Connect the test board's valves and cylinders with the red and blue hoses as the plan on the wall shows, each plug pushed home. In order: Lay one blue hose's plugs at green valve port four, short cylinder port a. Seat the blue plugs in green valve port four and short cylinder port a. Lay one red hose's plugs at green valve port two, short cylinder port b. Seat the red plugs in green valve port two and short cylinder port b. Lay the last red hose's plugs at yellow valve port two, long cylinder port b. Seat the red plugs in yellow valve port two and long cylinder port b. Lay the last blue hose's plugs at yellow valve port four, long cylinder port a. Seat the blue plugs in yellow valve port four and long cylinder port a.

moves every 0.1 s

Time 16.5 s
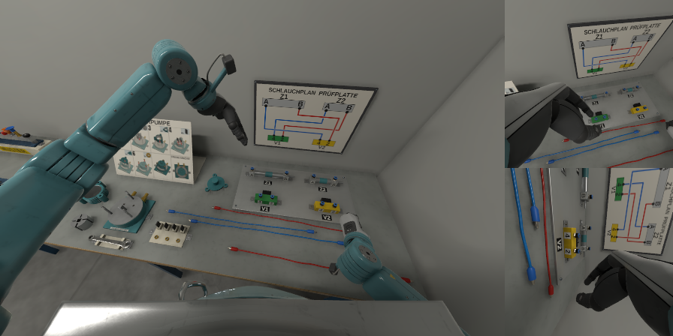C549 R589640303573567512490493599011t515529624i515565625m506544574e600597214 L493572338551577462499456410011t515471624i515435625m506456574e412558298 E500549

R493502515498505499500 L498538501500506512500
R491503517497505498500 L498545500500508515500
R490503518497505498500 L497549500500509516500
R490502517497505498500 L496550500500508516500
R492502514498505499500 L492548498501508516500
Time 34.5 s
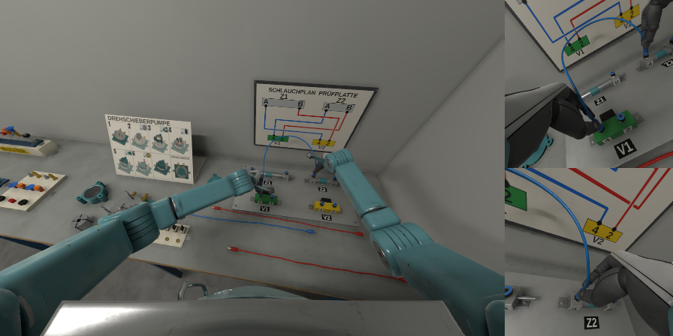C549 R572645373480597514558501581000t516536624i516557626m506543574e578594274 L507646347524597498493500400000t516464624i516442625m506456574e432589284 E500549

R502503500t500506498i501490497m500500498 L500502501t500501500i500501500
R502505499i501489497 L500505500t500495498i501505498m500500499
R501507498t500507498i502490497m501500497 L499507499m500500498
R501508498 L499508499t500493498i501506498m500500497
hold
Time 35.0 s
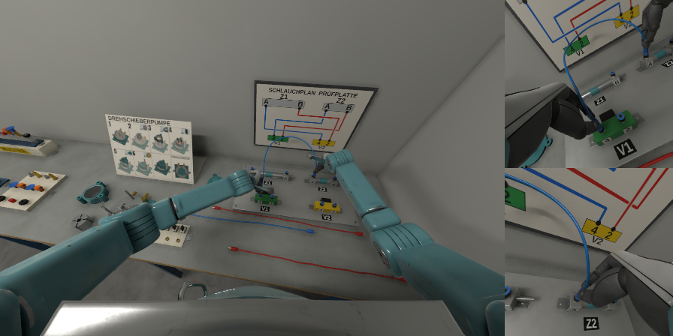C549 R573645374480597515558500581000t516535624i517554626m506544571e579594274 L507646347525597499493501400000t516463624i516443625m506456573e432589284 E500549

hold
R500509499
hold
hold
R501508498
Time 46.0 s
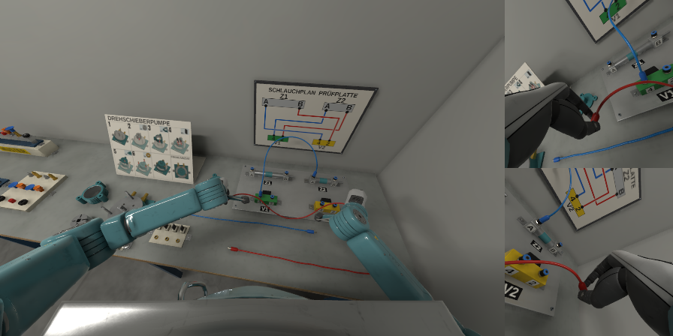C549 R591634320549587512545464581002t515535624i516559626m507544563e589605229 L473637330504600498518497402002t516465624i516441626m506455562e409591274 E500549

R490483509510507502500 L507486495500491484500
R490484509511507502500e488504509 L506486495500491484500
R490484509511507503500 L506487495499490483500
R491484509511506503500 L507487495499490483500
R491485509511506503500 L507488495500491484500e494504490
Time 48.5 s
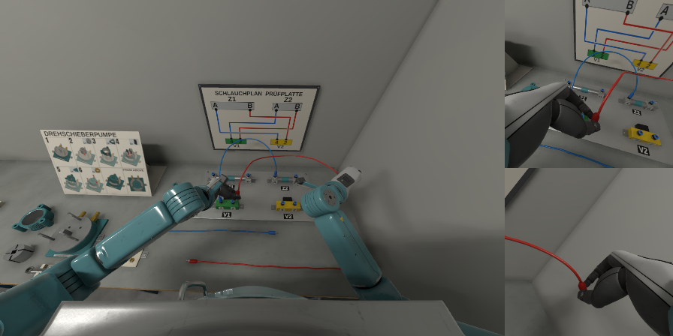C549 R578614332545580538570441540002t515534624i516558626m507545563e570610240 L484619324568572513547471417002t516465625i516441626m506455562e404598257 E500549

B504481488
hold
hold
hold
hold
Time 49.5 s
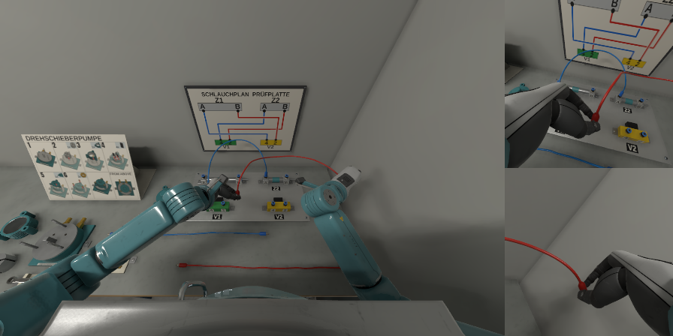C549 R578613333545580538570441540002t515534624i516558626m507545563e571610241 L484619324568572513547471417002t516465625i516441626m506455562e405598257 E500549

hold
hold
hold
hold
hold
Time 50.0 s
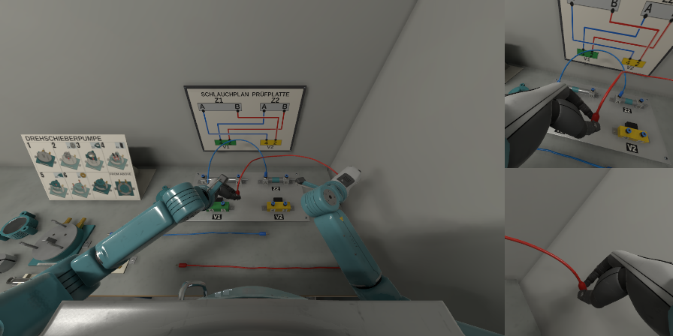C549 R578614333545580538570441540002t515534624i516558626m507545563e571610241 L484619324568572513547471417002t516465625i516441626m506455562e404598257 E500549

R496504509501500504500e502498509 L502511501499496499500
R492508519502499509500e503496518 L504522503498492498500
R489512527503498513500e502495522 L505530504498488498500
R487514530503497516500t502510497e503494522 L504532503499486499500
R484513528503495516500e501495517 L501526500501484500500
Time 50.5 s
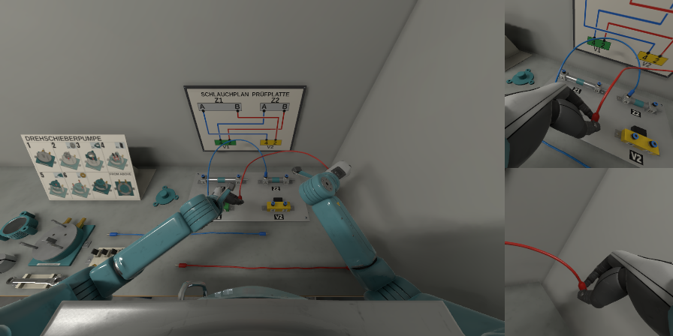C549 R572619345527586543579455540002t516535624i516559626m507545563e572608249 L486632325567571524561467427002t516465625i516441626m506455562e411603253 E500549

R483510524504492516500t502511497i502490497e499497509 L498516499503484501500t500490497
R482509521504491516500t502513496i502488496e499499504 L496509497504484502500
R482508519504490515500t502515495i503486495 L496506496505484504500
R482508518504489515500t502516495i503484494 L495503496506484504500
R483508516505489515500t502517494i503482493 L494500496506485504500i502511496
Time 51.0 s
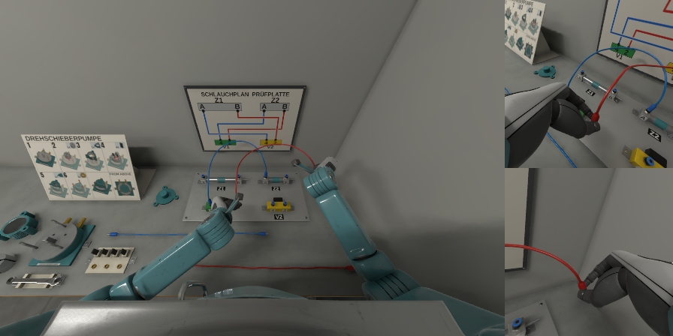C549 R561624356494586551581475552001t516536624i517559626m507545562e572607252 L483636325553570548581476446002t515465625i516441626m506455562e421608245 E500549

R483507515505489514500 L493499496506485505500i502510497
R482508514504489514500 L493498495506485505500
R482508515504489514500 L493498496507485505500e516503496
R482509515504489514500e501499502 L492499497507485505500
R482510515505489514500e501499503 L491500501507485505500
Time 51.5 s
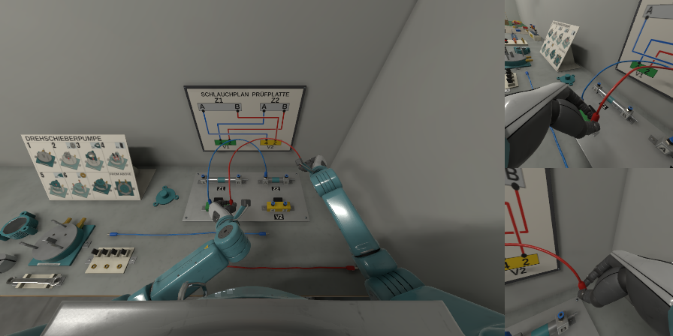C549 R550628364462576553574490567001t516536624i517559626m507545562e573606253 L478635324530567568594490469002t515465625i516441626m506455562e429610241 E500549

R482512515505489513500e504497505 L490502503506485505500
R484516514504490513500e506496508 L488504507506486505500
R485518512504491512500 L486507512506487505500
R488520509503493509500 L485511517504490504500
R492519507502495506500 L486513519503493502500
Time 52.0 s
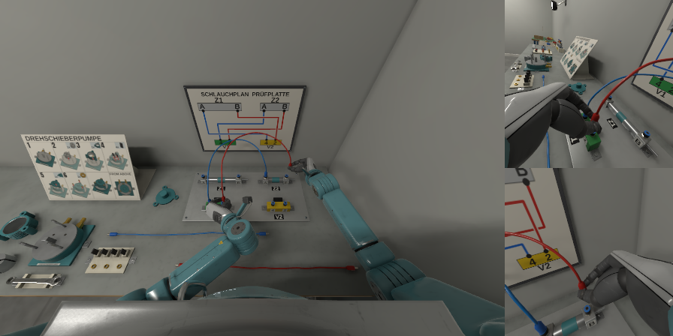C549 R542636370440563550564499577001t516536624i517559626m507545562e575605257 L471638329509562578599499489002t515465625i516441626m506455562e436611244 E500549

R496515504501497503500t502514495i501485494 L489511517
R498510501t501509497i500490496 L492508512
R499506499t501507498i500492497 L495504507500500500500
hold
hold
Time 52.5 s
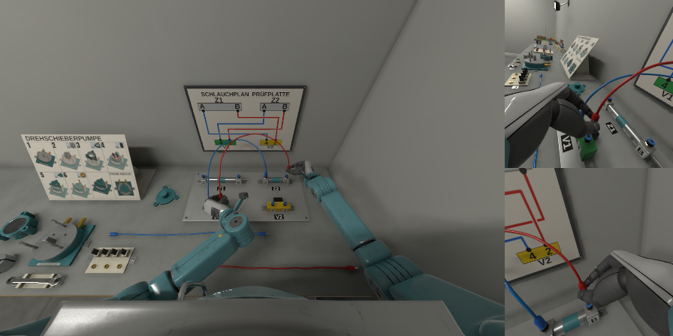C549 R541641371438561549562500579002t516535624i516559625m507545562e574604258 L467642335506561579600500492002t515465625i516441626m506455562e437610247 E500549

hold
hold
hold
hold
hold
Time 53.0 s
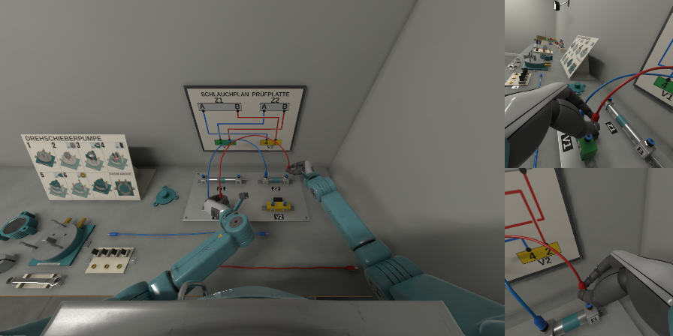C549 R541641371438561549562500579002t516535624i516559625m507545562e574604258 L467642335507561579600500492002t515465625i516441626m506455562e437610247 E500549

hold
hold
hold
hold
hold
hold
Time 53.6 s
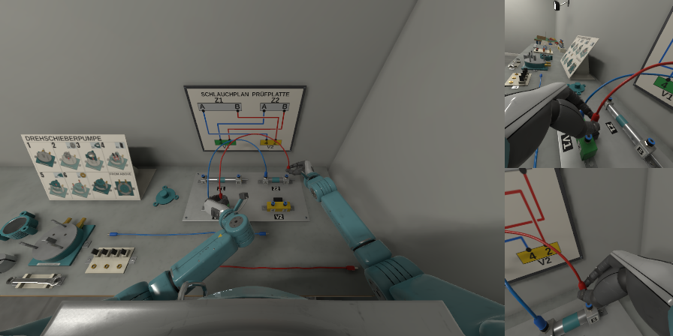C549 R541641371438561549562500579002t516535624i516559625m507545562e574604258 L467642335507561579600500492002t515465625i516441626m506455562e437610247 E500549

R501504500501500502500 L500505500501499500500
R501509500502501503500 L500510499502498500500
R501511500502501503500 L500512499502498499500t502491497i501510497
R501510500502501503500 L500511499502499499500
R501509500 L500510500
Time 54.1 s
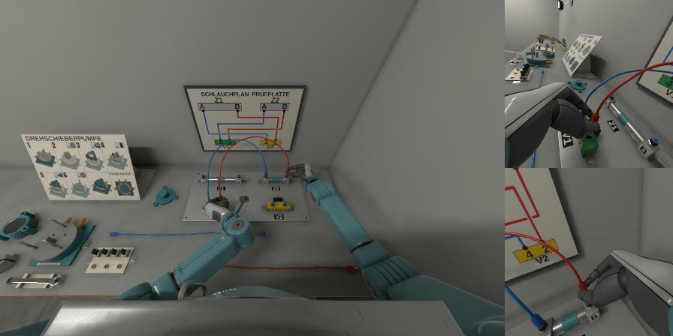C549 R541645371435556551562500578002t516535624i516559625m507545562e573605258 L467646335505558581600499494002t516465625i516441626m506455562e438610246 E500549

R500508500 L500508500
R500506500 L500506500
R500505500 L500505500
R500504500 L500504500
R500504501 L500503500
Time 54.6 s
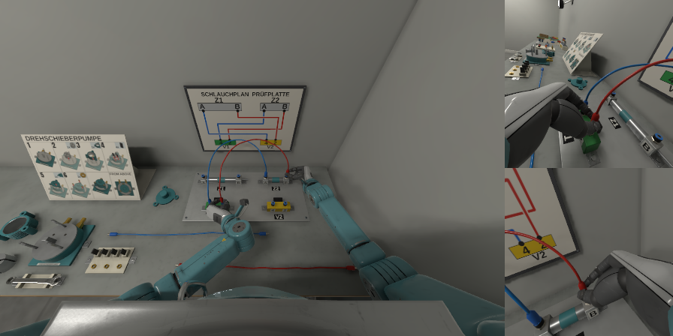C549 R541648371435556552563500578002t516535624i516559625m507545562e571605258 L467649335505558581600499494002t516465625i516441626m506455562e439610246 E500549

R500503500 L500503500
R500503500 L500503500
hold
R500502500t500510497i502490497 Lt500489497i501512496
Rt500512496i502489496 Lt501487496i502514495
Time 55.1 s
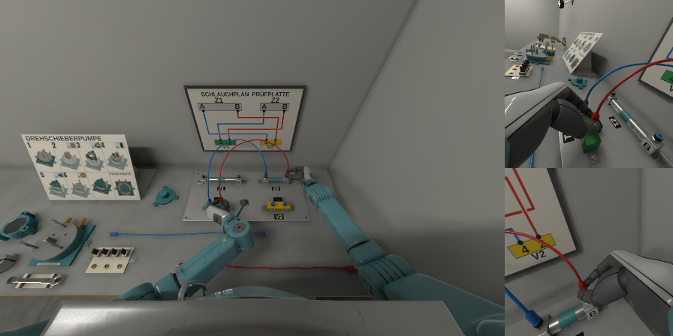C549 R541649372435556552563500578002t517535624i516559625m507545562e571605259 L467650335505558581600499494002t516464625i516441626m506455562e439610246 E500549

Rt500514495i502487495 Lt501485495i503516494
Rt500515495i502485495 Lt501484494i503517494
Rt501517494i503483494 Lt501482493i503519493
Lt501481493i502520492
Ri503482493 Li503520492
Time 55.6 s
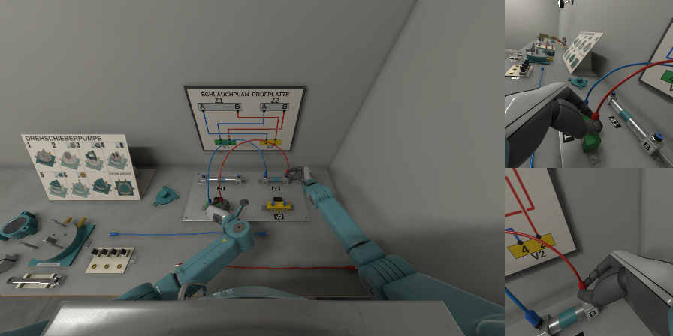C549 R541649372435556552563500578001t517535624i517558625m507545562e571605259 L467650335505558581600499494001t516464624i516441626m506455562e439610246 E500549

Rt500517494
hold
hold
hold
hold
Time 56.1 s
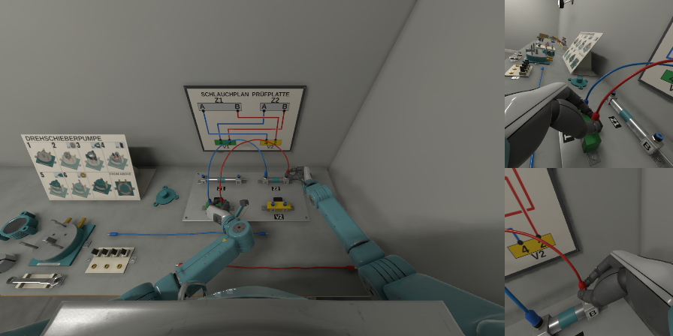C549 R541649372435556552563500578001t516535624i516558625m507545562e571605259 L467650335505558581600499494001t516464624i517441626m506455562e439610246 E500549

hold
hold
L500502500
R500503499t502525490i505476489 L500504500t502474489i504527487
R500505499t502527489i505474488 L501506500t502473488i504529486
R499507499t502527488i505473487 L501507501t502472488
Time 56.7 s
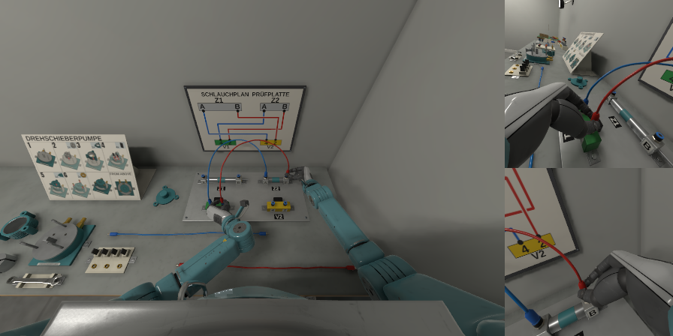C549 R541649372435555552563500578000t516536624i516558625m507545562e571605259 L467651335505557582600499494000t516463624i517441626m506455562e440610247 E500549

R499508500 L501508500
R499508499 L501508500
R499508499 L501507501
L501506501499500499500
L501506500
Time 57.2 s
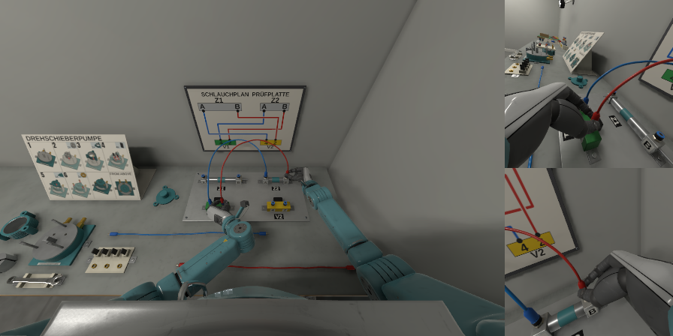C549 R541650372435555552563500578000t517537624i517559626m507545562e570605260 L467652335505557582600499495000t517463624i517441626m506455562e440610247 E500549

hold
hold
hold
hold
hold
R499502499t500522490i503476489 L501503500t501477490i503525489
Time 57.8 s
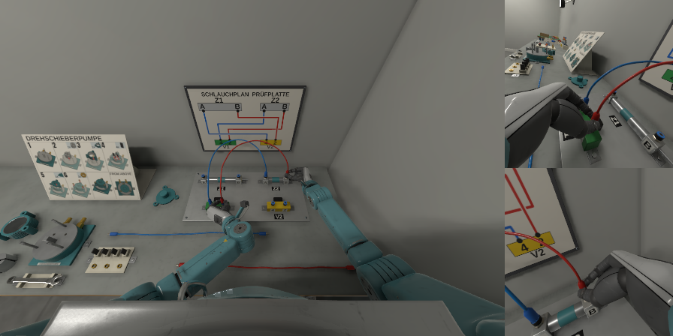C549 R541650372435555552563500578000t517537624i517559626m507545562e570605260 L467652335505557582600499495000t517463624i517441626m506455562e440610247 E500549

R499499500498500499500t500510497i501490497 L501500501498500500500t500490497i501511497e498499503
R499497500496500496500t501500500i499500500 L501498501494501501500t500501500i499500500
R499496501493500492500t501499500i499501500 L500496502489502501500i499499500
R498494502491500488500t501499500i500502500 L500495503485502502500t501502500i500499499
R497493503489500486500t501498500e499494512 L500494503483502502500t501502500i500499499
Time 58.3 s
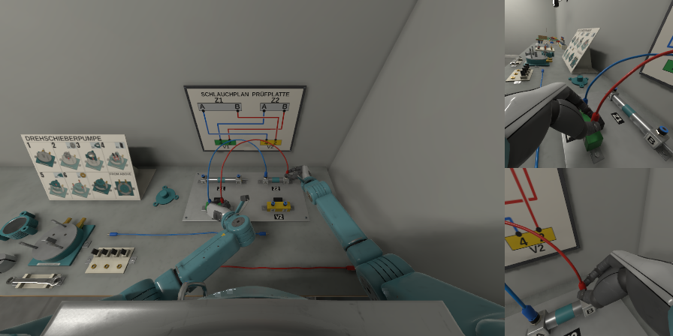C549 R541649371442567547563500578004t516534624i517561626m507545562e570604260 L468651335505569573600500493004t516465625i516439626m506455562e440609248 E500549

R497492503489499486500t501496500i500504500 L500492503483503502500t501504499i500497499m500500501
R498493502489499486500i500503499e501490518 L500493503482503502500t499505500i499496500m500500502
R497494502488500486500t500497500m500499502e500488521 L500493504482503503500i499497500m500502507
R498494503488500485500t499498500i499501500m500499506e496487522 L500493504482503502500i499499500m500502508
R498494503489500486500e492488521 L500494503483503502500m500500505
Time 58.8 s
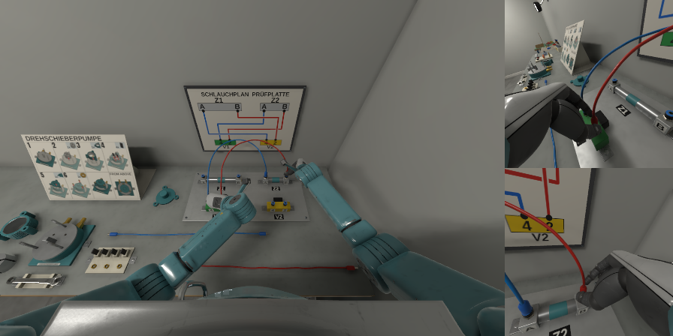C549 R540646372463588530563500578009t517530624i517564625m507544564e569599270 L467648336505589546599501487010t516471624i516435626m507457568e442607256 E500549

R497494502490500487500t499499500m500500506 L500494503484503502500m500499504
R497495501491500488500i499499500m500500502 L500495502485502502500m500500502
R498496501492500490500t499500500m500500502 L500496502488501502500m500500502e501491518
R499498501495499495500m500500502 L500498501493501501500m500500502
hold
